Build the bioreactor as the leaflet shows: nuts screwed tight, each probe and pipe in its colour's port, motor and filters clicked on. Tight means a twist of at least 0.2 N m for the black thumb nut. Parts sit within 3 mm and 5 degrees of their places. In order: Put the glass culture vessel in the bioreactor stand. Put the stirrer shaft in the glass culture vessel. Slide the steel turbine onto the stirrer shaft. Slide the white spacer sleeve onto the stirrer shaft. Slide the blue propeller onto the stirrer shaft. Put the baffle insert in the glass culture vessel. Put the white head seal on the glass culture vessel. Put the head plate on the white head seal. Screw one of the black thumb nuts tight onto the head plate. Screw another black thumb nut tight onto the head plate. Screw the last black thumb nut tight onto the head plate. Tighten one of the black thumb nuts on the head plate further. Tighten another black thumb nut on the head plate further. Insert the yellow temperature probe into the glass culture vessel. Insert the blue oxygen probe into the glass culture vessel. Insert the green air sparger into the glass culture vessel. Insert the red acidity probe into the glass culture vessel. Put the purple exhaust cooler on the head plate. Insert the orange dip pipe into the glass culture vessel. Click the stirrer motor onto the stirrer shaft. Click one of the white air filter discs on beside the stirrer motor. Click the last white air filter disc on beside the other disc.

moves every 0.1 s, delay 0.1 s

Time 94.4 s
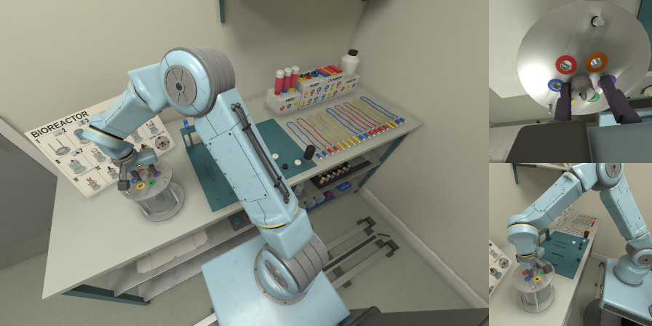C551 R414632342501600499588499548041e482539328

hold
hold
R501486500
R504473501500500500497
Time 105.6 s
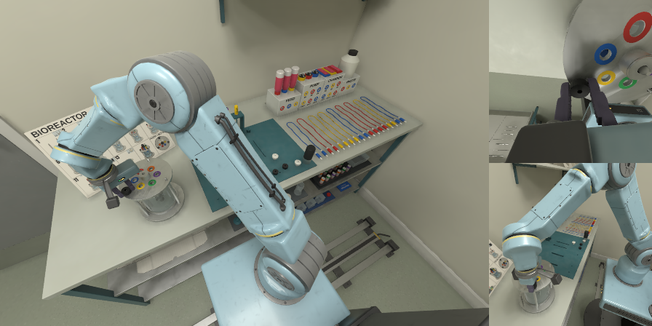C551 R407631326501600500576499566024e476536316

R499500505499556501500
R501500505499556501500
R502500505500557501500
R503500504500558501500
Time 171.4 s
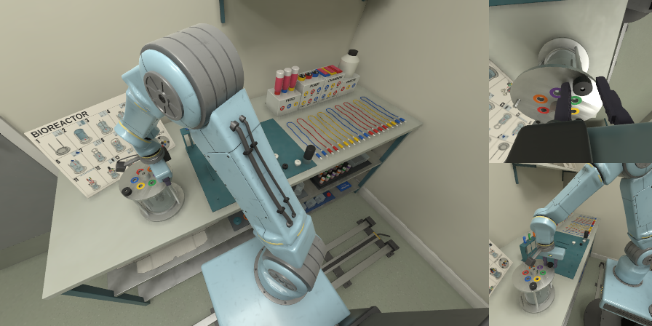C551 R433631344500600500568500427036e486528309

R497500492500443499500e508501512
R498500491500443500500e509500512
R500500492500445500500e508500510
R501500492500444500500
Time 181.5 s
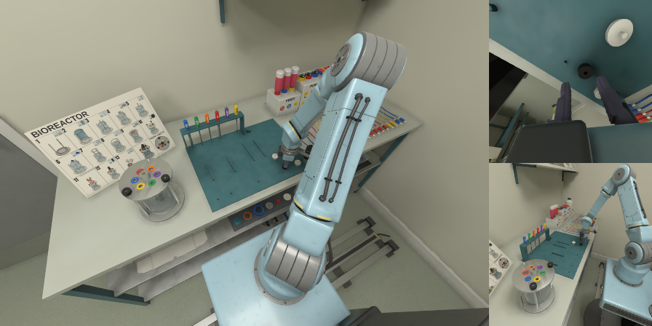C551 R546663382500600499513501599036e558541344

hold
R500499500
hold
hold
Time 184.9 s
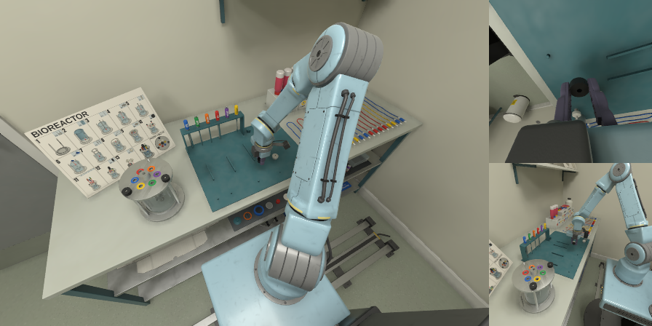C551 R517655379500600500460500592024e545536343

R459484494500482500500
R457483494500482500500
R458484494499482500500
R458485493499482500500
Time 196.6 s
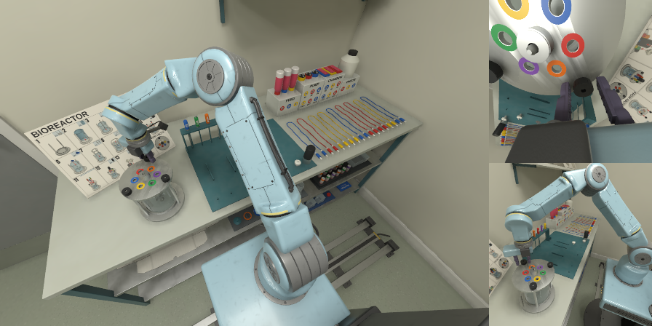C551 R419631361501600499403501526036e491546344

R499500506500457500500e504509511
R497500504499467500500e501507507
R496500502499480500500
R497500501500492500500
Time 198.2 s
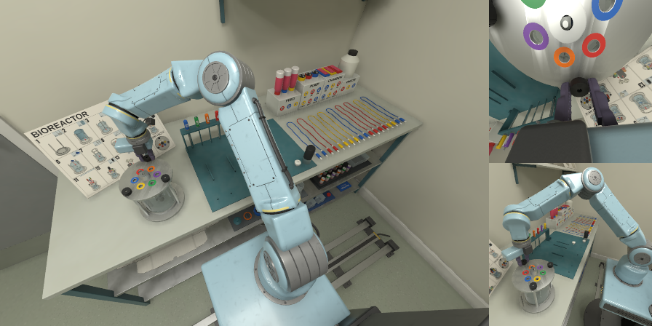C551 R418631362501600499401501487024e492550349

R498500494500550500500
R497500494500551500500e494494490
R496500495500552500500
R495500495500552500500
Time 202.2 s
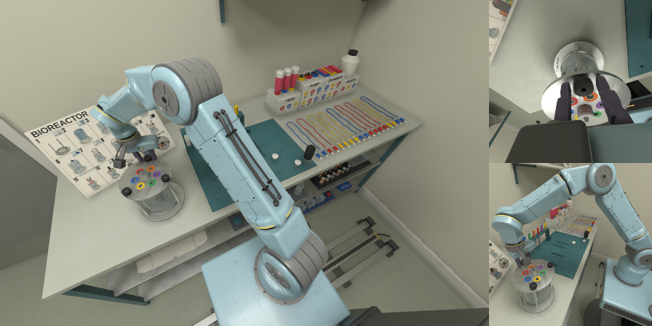C551 R411631360501600499594499534035e476543329

R506500494500444500500
R507499495500443500500
R507500496500444500500
R507500498500444500500
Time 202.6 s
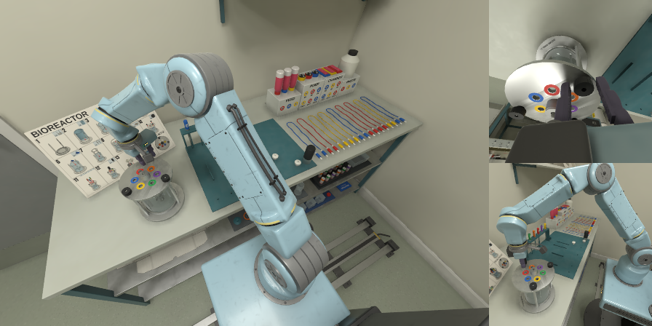C551 R413631358501600500536500593035e481543333

R508500500500446500500e514503515
R508500502499447500500
R508500504499447500500
R506500504500448500500
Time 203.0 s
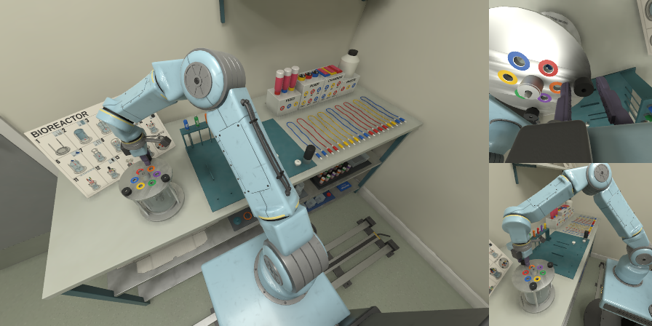C551 R417631358501600499456501590035e487544339

R505500505500449500500
R505501506500449500500
R503500508500450500500
R501499507499451500500e509512518
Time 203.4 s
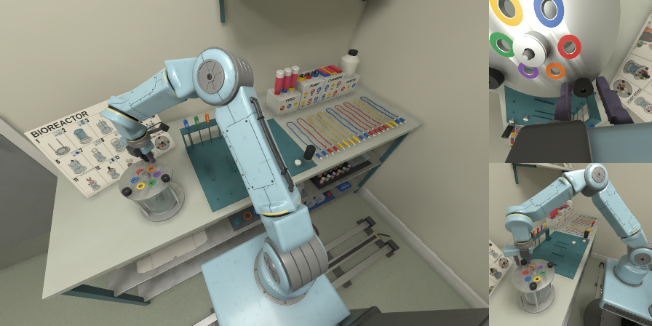C551 R419631360501600500406501533035e491546344

R499500506499455500500e508513518
R498501506500460500500
R497500503500472500500
R497500501
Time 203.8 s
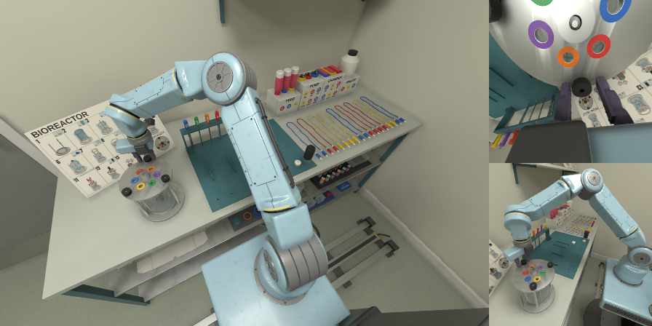C551 R418631363501600500405501470035e493551350

R498501500
R498500499500500500464
R499500499
hold
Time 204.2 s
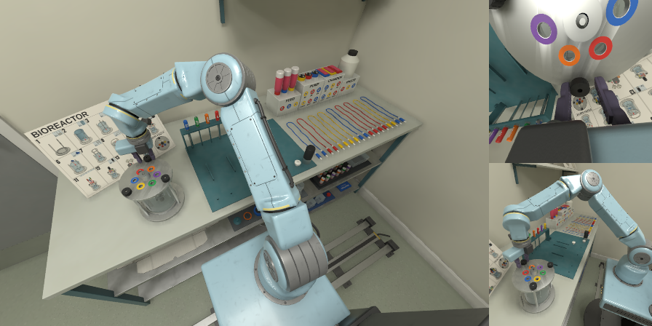C551 R418631363501600499406501465029e493552351

hold
hold
hold
hold
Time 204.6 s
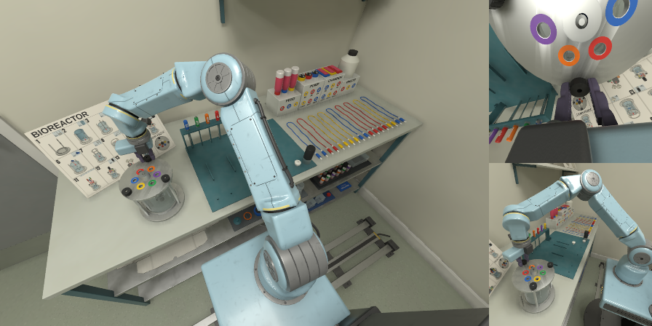C551 R418631363501600499406501465024e493552351

R500500498500508500500
R500500497500520500500
R500501496500533500500e495490488
R499500495500544500500e492487483
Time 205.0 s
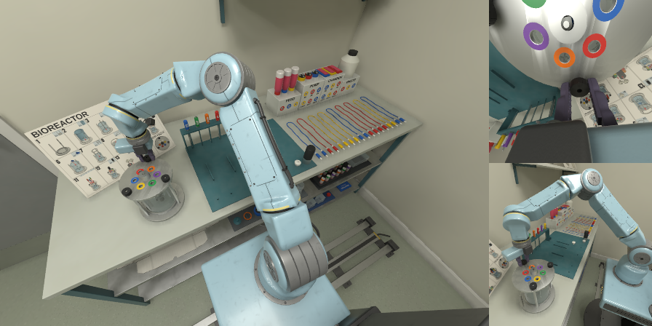C551 R418631362501600499401501485024e492551350

R498500494500550500500e493489484
R497500494501551500500e493492486
R497500495501551500500
R496500495500553500500
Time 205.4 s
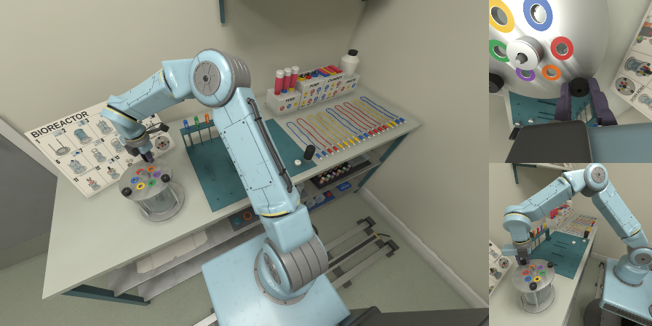C551 R417631360501600499417501556024e489546343

R495500496500554500500
R494500497501553500500
R494500498500554500500
R494500499500554500500
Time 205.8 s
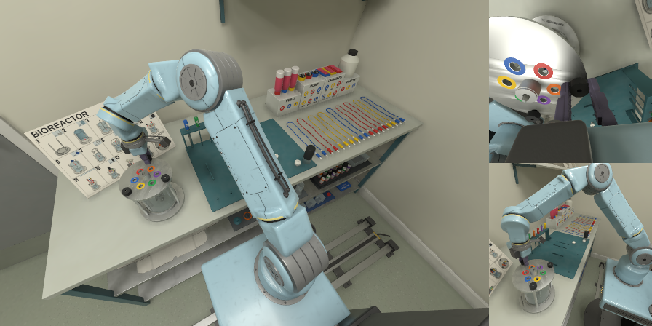C551 R416631359501600499483501599024e485543338

R494500500500555500500
R494500501500555500500
R495500502500555499500
R496500503500556499500
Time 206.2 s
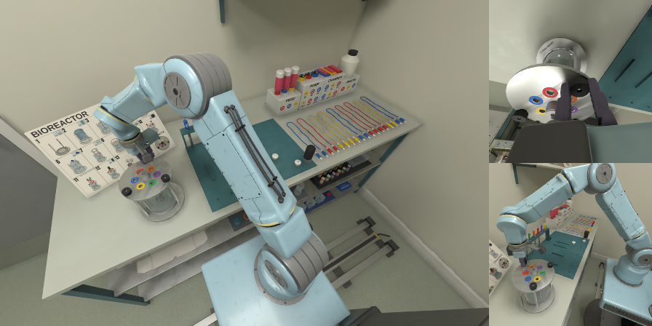C551 R413631359500600499561500579024e480542332

R497500504500557500500e490501491
R498500505500557500500e491501492
R499500505500557499500e490501491
R500500505500556499500
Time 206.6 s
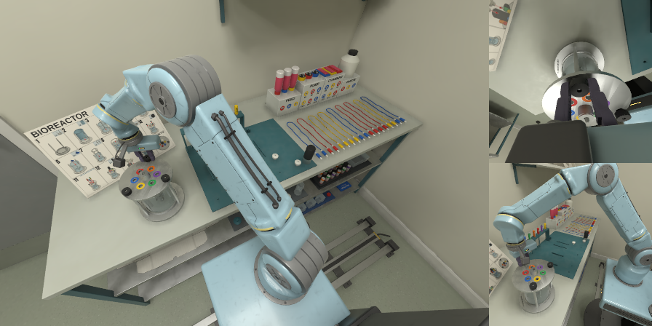C551 R412631362500600499600500505024e476542327

R502500504500556499500
R503500504500557499500
R504500503500555500500
R504500502500550500500
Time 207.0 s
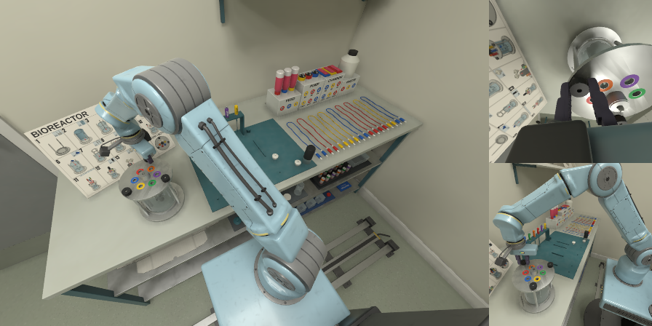C551 R413631364500600500570499428024e472542322

R503500501500539500500
R502500500500522500500
hold
R500500499500501500500
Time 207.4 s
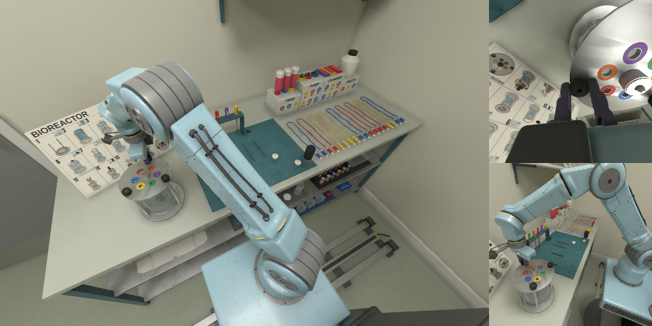C551 R414631365500600500529500404024e470542319

hold
R500500499500500500512
hold
hold
hold
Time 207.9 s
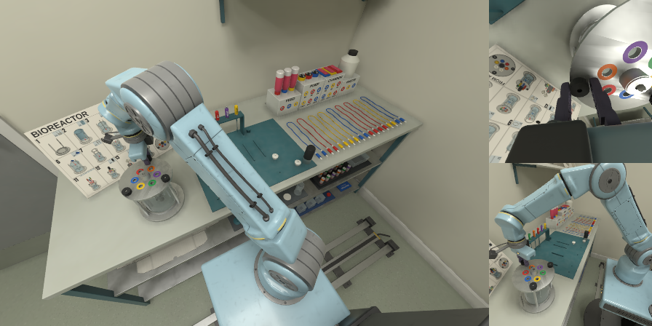C551 R414631365500600500528500404032e470542318

R499500498499498500500
R497500500499488500500
R495501501500475500500
R495501500500460500500
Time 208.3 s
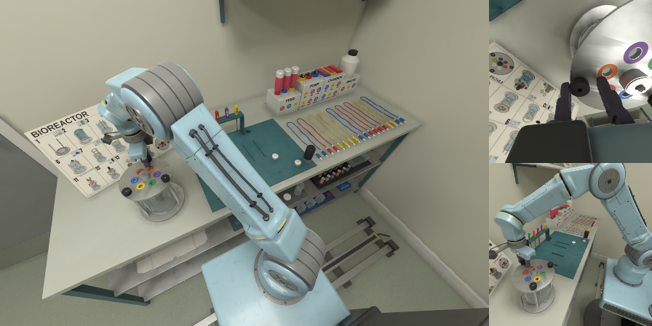C551 R413631365500600499535499406036e470543319

R495500497500449500500
R495500494500444500500
R496500493500444500500
R498500492500444500500e510500512
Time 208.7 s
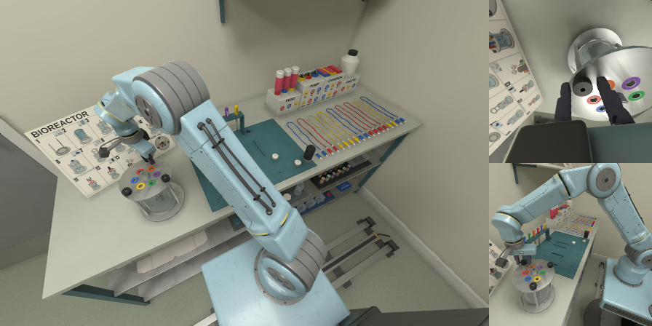C551 R411631364500600499588499452036e472543324

R500500492500443500500e511500512
R501500492500444500500e510499510
R503500492500444500500e510498510
R505500493500444500500e511498510
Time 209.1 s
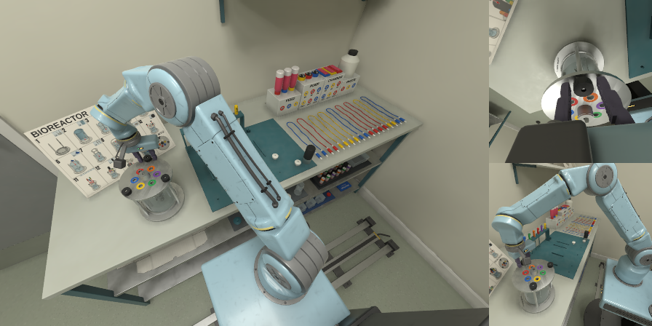C551 R411631360501600499594500534036e476543328

R506500494500443500500e512499511
R507500496500443500500
R508500498500445500500
R509500499500444500500
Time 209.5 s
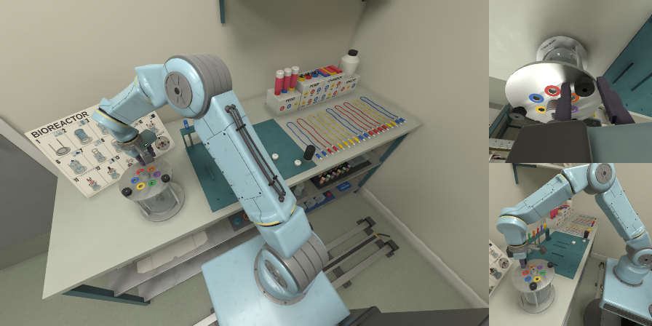C551 R413631358501600499536500593036e481543333

R508500500500446500500
R507500502500447500500
R507500504500449500500
R506500506500449500500
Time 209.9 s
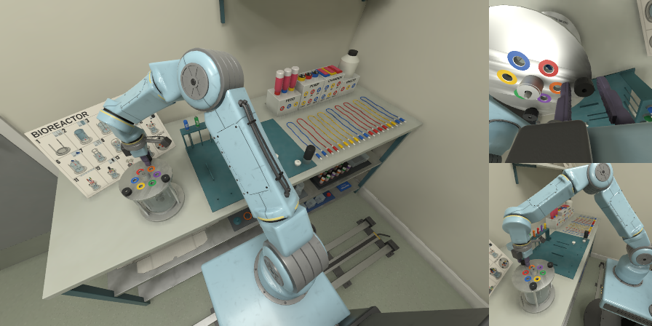C551 R417631358501600500456501590036e486543338

R505500506499450500500
R503500507499449500500e510509516
R502500507500450500500e509510516
R501500507500452500500
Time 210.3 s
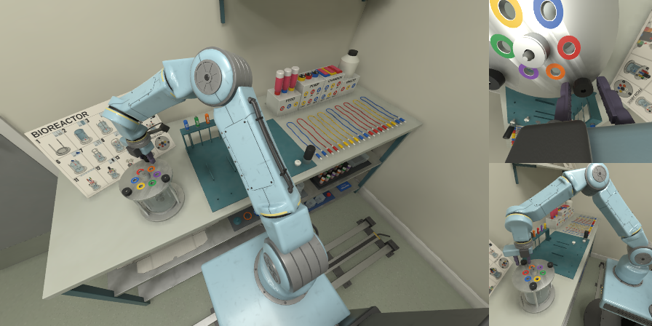C551 R419631360501600499406501534036e491546344

R499500506500458500500
R497500505500465500500
R496501502500480500500
R496500499
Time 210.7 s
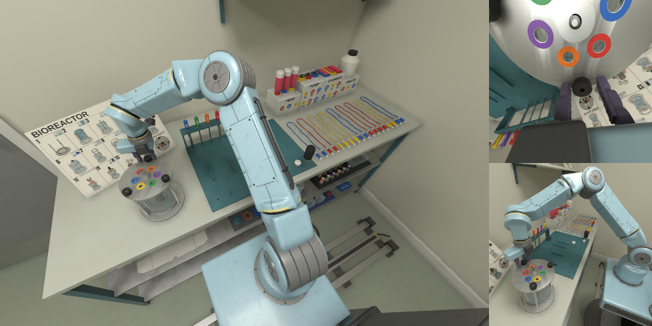C551 R419631363501600500404501471036e492549349

hold
R499499499500500500464
hold
hold
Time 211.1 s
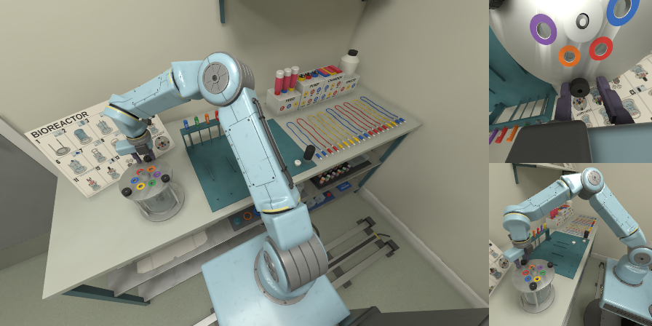C551 R418632363501600500406501465034e492550349

hold
hold
hold
R499500499500503500500
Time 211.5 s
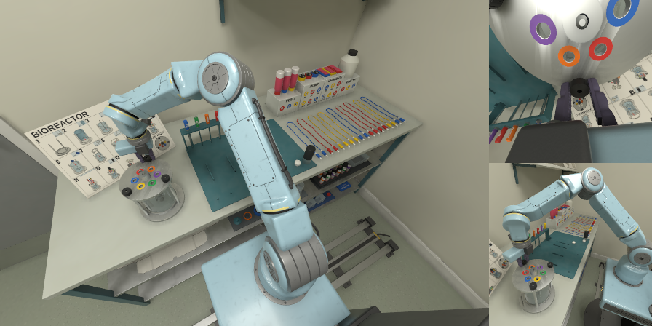C551 R418632363501600500406501465024e492550349

R500500498500514500500
R500500497500527500500
R500500495500540501500
R499500494500548501500
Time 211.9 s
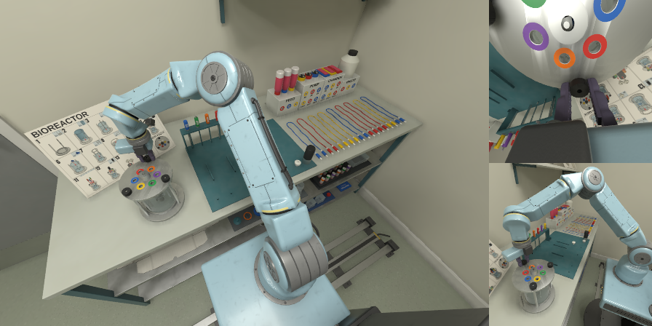C551 R418632362501600500401501485024e491549348

R498500494500551500500
R497500495500552500500e494494489
R496500495500553500500e493495489
R495500496500554500500e491495488
